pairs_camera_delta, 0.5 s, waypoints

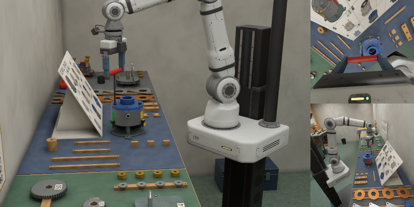R -154 -121 1618, -1 96 29, 48 -25 84, 89. Base. Camera 611, 1 -96 -29

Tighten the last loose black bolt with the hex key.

position x=+18 y=-25 z=-6 rotation rx=+0.2 ry=-31.7 rz=-9.7 grip=-10 | base forward=+0 left=+0 turn_left=+0.0
